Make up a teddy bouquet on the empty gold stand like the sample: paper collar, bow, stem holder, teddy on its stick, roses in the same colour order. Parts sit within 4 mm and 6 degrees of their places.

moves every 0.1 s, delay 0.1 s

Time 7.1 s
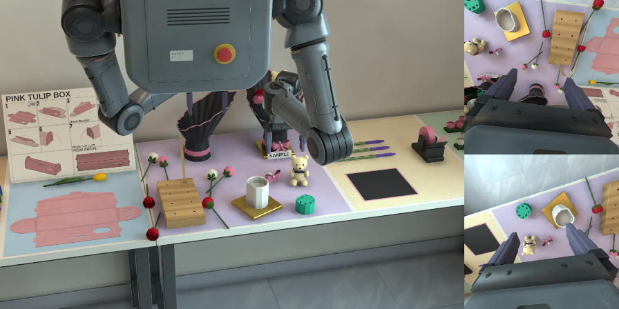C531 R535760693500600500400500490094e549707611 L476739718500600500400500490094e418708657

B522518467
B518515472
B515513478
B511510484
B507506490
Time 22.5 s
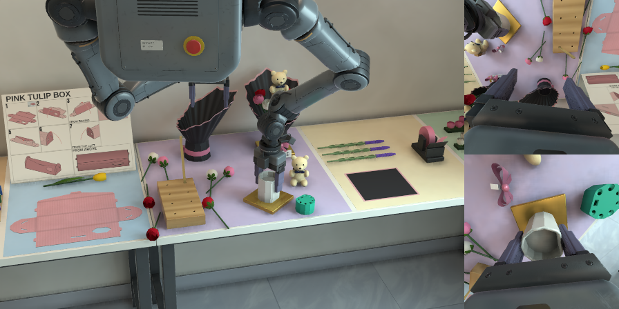C531 R525801706500600500576500435068e576685673 L477739728500600500400500503094e412708672

R500486501
R501482501
R501485501
R501490502500500501500
hold
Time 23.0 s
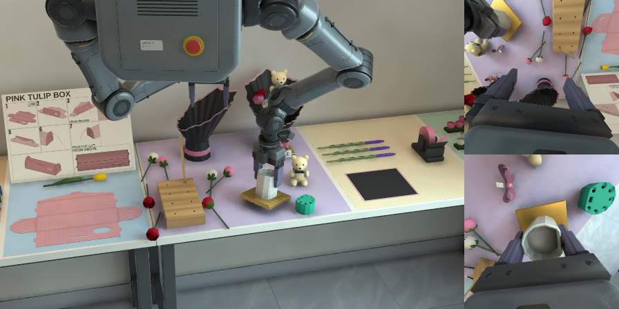C531 R525796706500600500576500435068e578683672 L477739728500600500400500503094e412707672

hold
hold
hold
hold
R501495501
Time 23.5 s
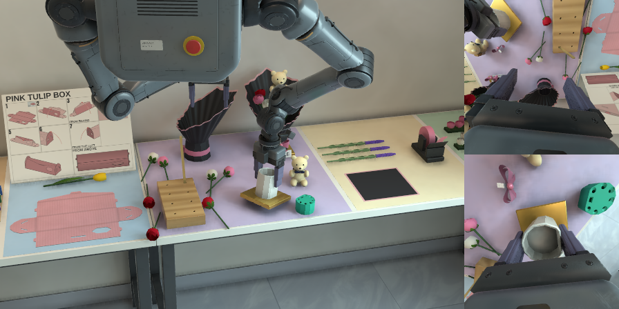C531 R525796706500600501576501435068e578683672 L477739728500600500400500503094e412707672

hold
R501495501499500500500
hold
hold
R499493501499495501500
R497493500499490501500
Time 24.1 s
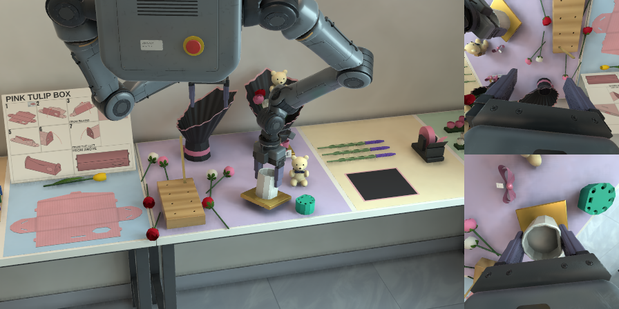C531 R525796706500600500576500435068e578683673 L477739728500600500400500503094e412707672

R494492500500483500500
R492492499500477500500
R491491499500473500500
R491491498500471500500
R491491498499471500500
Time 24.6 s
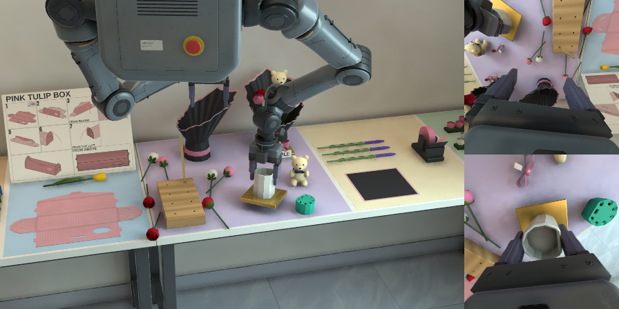C531 R520794705500600500596500472068e577682676 L477739728500600500400500503094e412707672

R491492497499471500500
R490493498500470500500
R490494498500470500500
R490494498500471500500
R491494498500471500500
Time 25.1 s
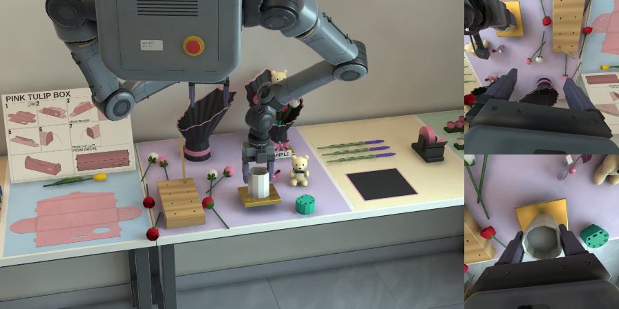C531 R515793703500600500596500529068e574681681 L477739728500600500400500503094e412707672

R492494498499471499500e492496514
R493494498499470499500e492496515
R495495500500470500500e494495512
R497495500500471500500e496494510
R500495500500471500500e496493511
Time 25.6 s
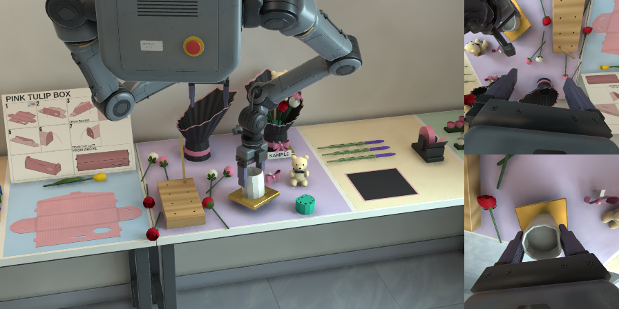C531 R510793702500600500564500577068e570679688 L477739728500600500400500503094e412708672

R501495501500471500500e496493510
R501496501500472499500e496494509
R500497501500475499500e495495509
R500499500500482500500
R502501501500489500500
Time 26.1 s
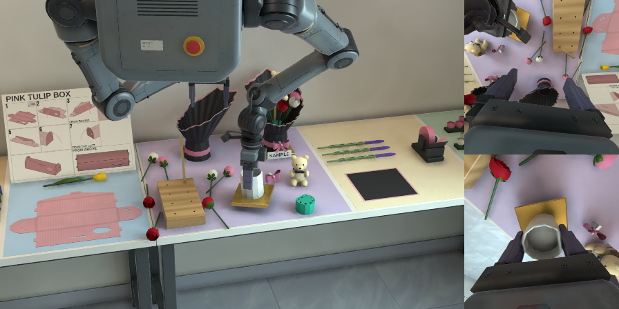C531 R510795702500600500517500599068e568676692 L477739728500600500400500503094e412708672

R503502501500495499500
R503502501
R505501501
R508500501
R507500501
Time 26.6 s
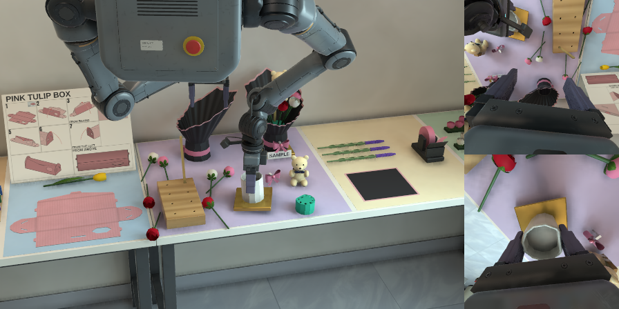C531 R512798702500600500510500599068e568677692 L477739728500600500400500503094e412708672

R506499501
hold
R503497501
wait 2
R501494501
hold
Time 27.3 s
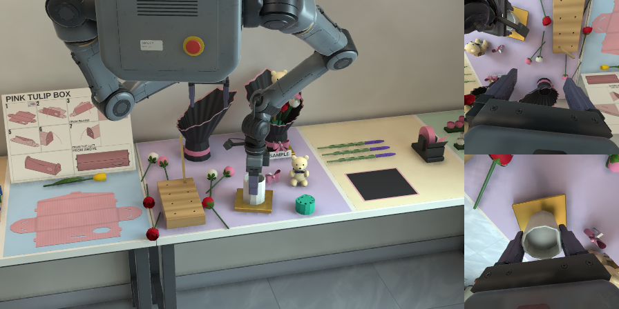C531 R513799702500600500510500599068e568677692 L477739728500600500400500503094e412708672

hold
hold
R500500501500500500516
hold
hold
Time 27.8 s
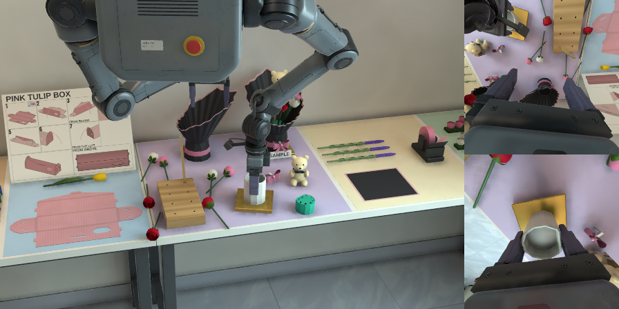C531 R514799702500600500510500599068e568677691 L477739728500600500400500503094e412707672

hold
R500500500500500500500
hold
hold
R501497500500499500500
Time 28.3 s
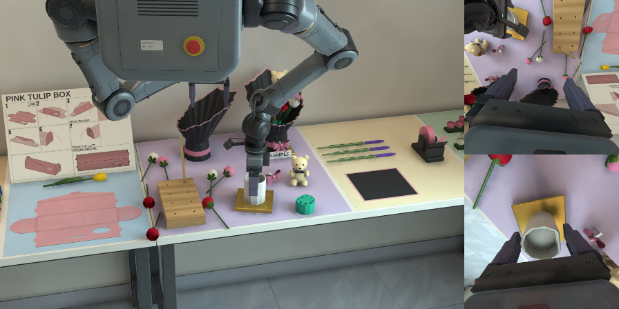C531 R514799702500600500510500599084e568677692 L477739728500600500400500503094e412708672

R502491500
R503481501500501500500
R503472503500504500496
R506468510500511500500
R511470519500519500500
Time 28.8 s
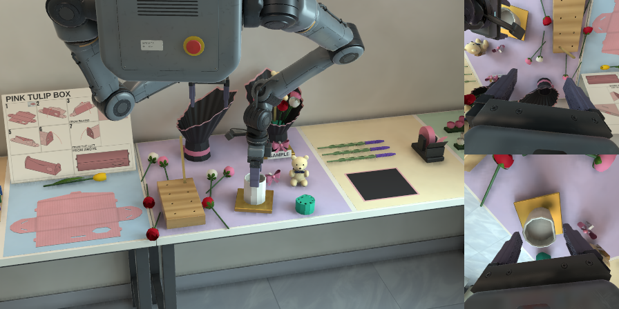C531 R515788704500600501518499598080e574671691 L477739728500600500400500503094e412708672

R516479529500524500500
R519490536500527501500
R521501539500529501500
R521511538500528500500
R518521533500525500500
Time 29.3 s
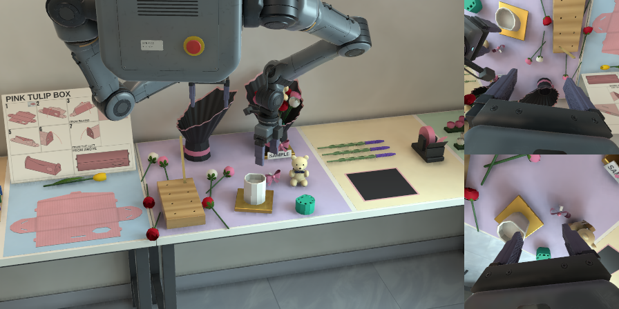C531 R526784723500600501564500577080e576669691 L477739728500600500400500503094e412708672

R514527526500523500500
R509528518501517500500
R505527510501510500500
R502519505501505500500
R500510502
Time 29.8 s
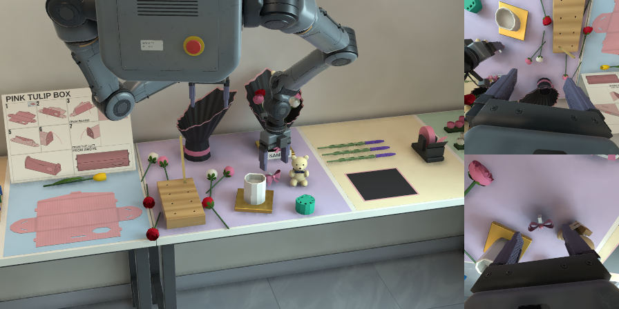C531 R531798732499600501583500556080e568676692 L477739728500600500400500503094e412708672

R500504501
R500501499500500500500
R500500499
hold
hold
hold
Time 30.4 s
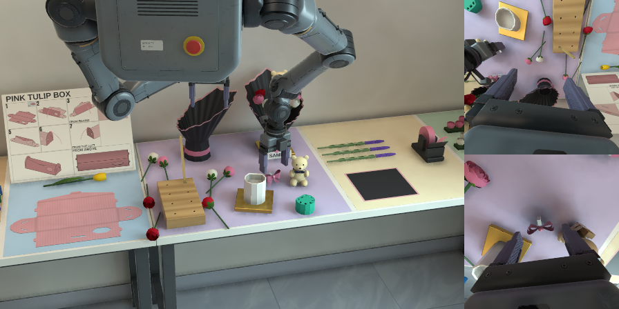C531 R531799732499600501583500556080e568677692 L477739728500600500400500503094e412708672

hold
hold
R500499499
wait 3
R499505499
R499511497499501500500
R498519497
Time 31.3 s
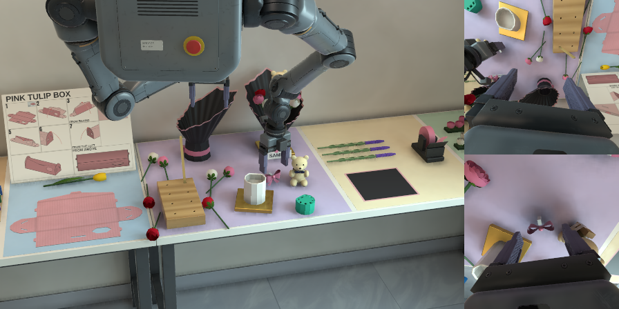C531 R531800732500600501583500556080e566678692 L477739728500600500400500503094e412708672

R499525500
R499521500
R500513500
R501506501
hold
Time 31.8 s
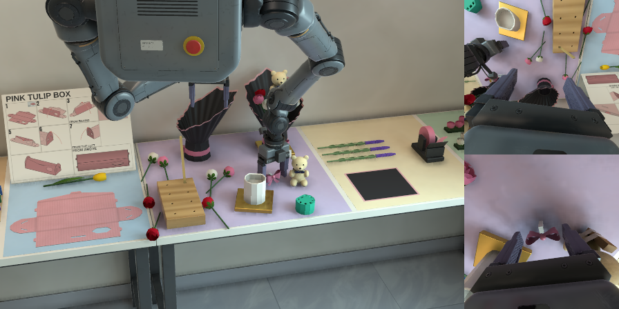C531 R530810731499600500583500555080e560683692 L477739728500600500400500503094e412708672

hold
R501500499500500500475
hold
R500500500
hold
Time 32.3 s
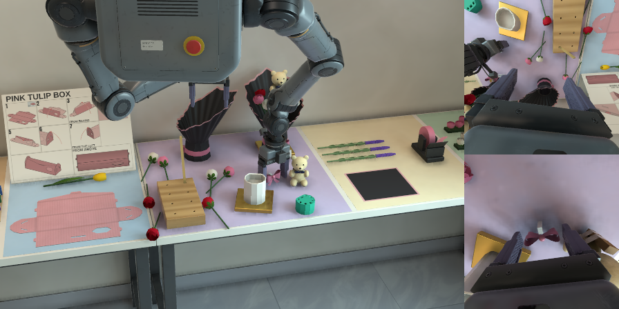C531 R530810731499600500583500555075e560683692 L477739728500600500400500503094e412708672

hold
hold
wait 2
R500494499
R501487496
R503482488
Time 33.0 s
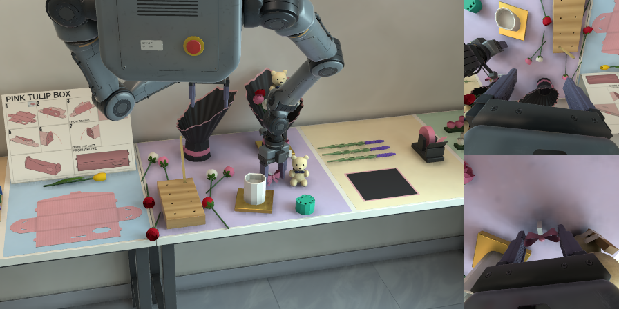C531 R530809731499600501583500555063e562682692 L477739728500600500400500503094e412708672

R506478479
R512477470501500501500
R519479465
R529483467
R538487476
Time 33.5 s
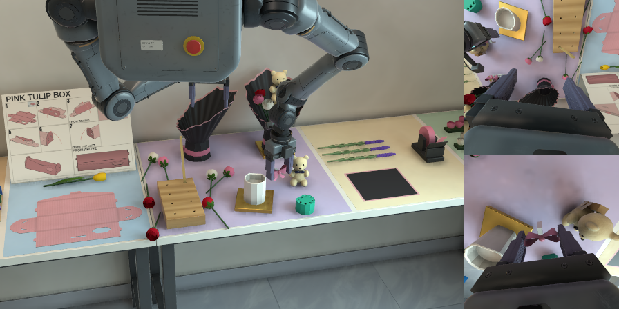C531 R537797716499600502583500555063e581672681 L477739728500600500400500503094e412708672

R545494489
R548501499
R546509508
R542517513
R535522515
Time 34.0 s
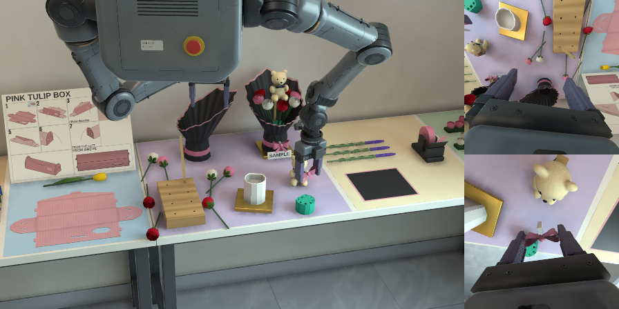C531 R562797714498600501583501555063e587668676 L477739728500600500400500503094e412708672

R527524514500500499500
R518522511
R510518506
R504513502
R501509500
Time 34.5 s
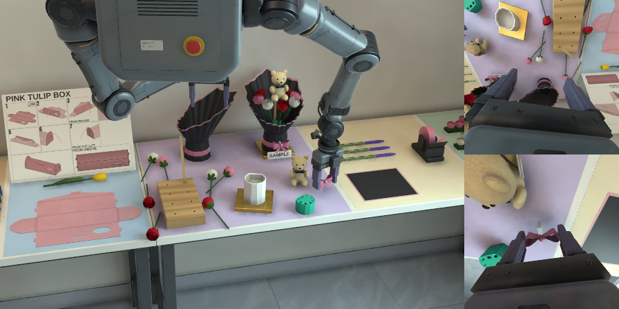C531 R573809719499600501583500555063e580676679 L477739728500600500400500503094e412708672

R500505501
hold
R500501500
hold
hold
R500500500
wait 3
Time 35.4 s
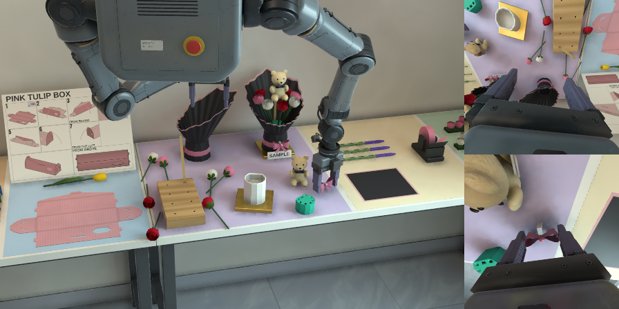C531 R573810720499600501583500555063e579677680 L477739728500600500400500503094e412708672

R500500500500500500510
R500500500500500500509
hold
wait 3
R500498500 L497501499500498500500
R500493499 L491504498500494500500
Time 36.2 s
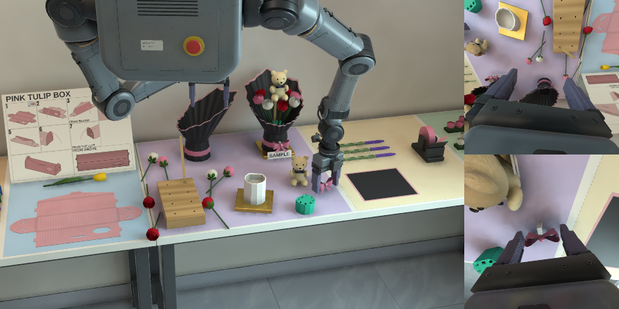C531 R573810720499600501583500555072e579676680 L477739728500600500400500501094e412708672

R499485500 L482508496500488500500
R497475501500503500500 L471512493500480500500
R491468503501507502500 L463516491500474500500
R483465505502513503500 L459518490500472500500
R474465508504518504464 L460517490500473500500
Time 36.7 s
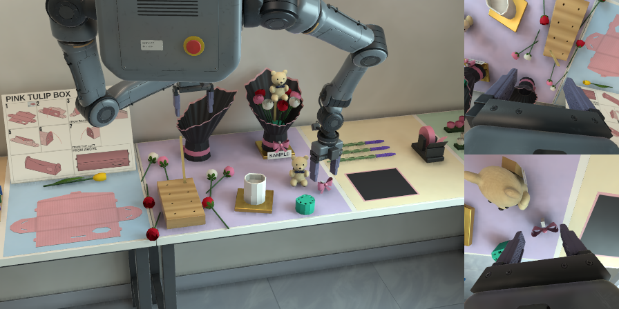C531 R569796721497600503589501546072e588667676 L460746724500600500407500463094e398711665

R465466512504521505500 L465515492500476500500
R460467513504523506500 L474511494500482501500
R456468515504522507500 L485506497500490501500
R455470515503520507500 L494503499500496500500
R454472515503519507500
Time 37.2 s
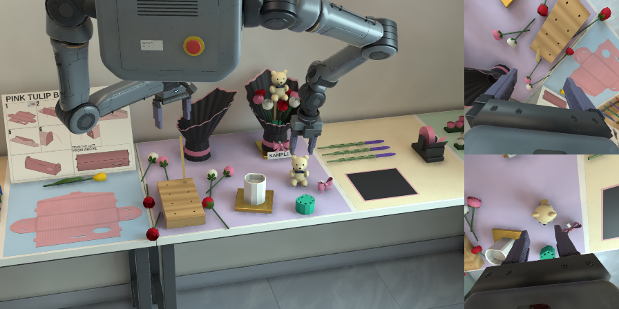C531 R547777728490599514599509507037e591662673 L448752722500600500422500438094e389712660

R452473515503519507500 L499500500
R451474515502519507500
R451475516502519508500e489505515 L500500500
R452476517502519508500
R452477516501519508500
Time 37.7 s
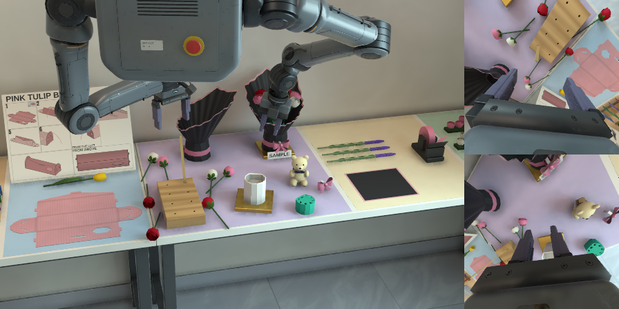C531 R520763738483596524593523472036e587665679 L448752722500600500422500438094e389712660

R451479516501519509500
R452482517501520510500
R451485518501521511500
R453489519501522512500
R458497519500521512500
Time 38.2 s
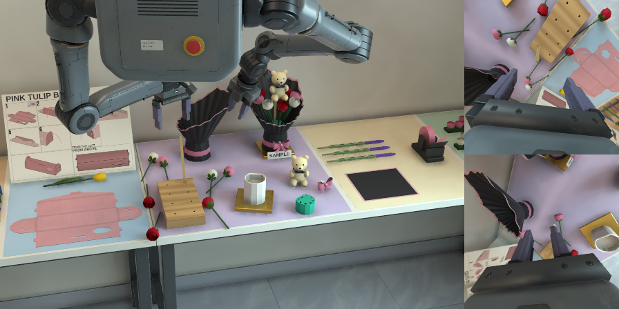C531 R493754748476591534569541440036e575674688 L448752722500600500422500438094e389712660

R467504518500517510500
R478510514500511507500
R488511509500506504500
R495508505
R498504502
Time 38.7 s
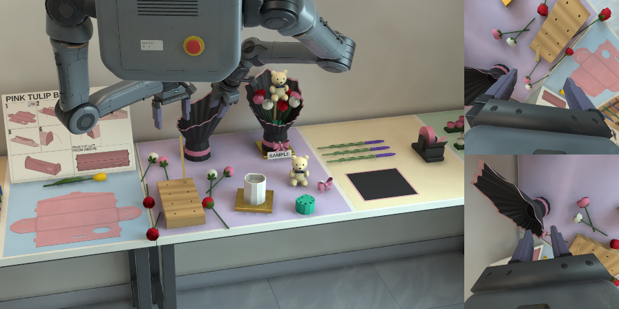C531 R482758755472588538551547428036e566680690 L448752722500600500422500438094e389712660

hold
hold
hold
R499505501
R497511503501501500500
R494519506
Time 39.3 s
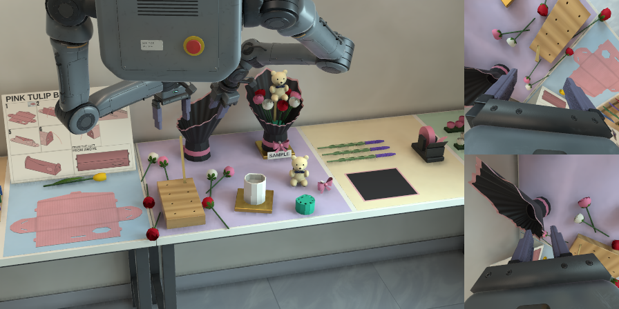C531 R482760755473588539551547428036e565681690 L448752722500600500422500438094e389712660

R492524510
R493520509
R496512505
R499505502
hold
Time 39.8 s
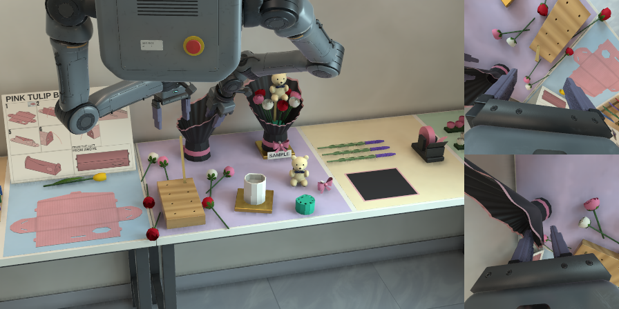C531 R479769759473588539550548428036e560684691 L448752722500600500422500438094e389712660

hold
R500500500500500500464
hold
hold
hold
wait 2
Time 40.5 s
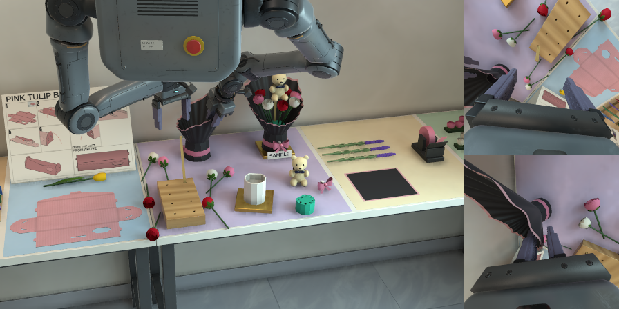C531 R479769759473588539550548428009e560684691 L448752722500600500422500438094e389712660

hold
hold
hold
hold
R501495499
R502488498499498499500
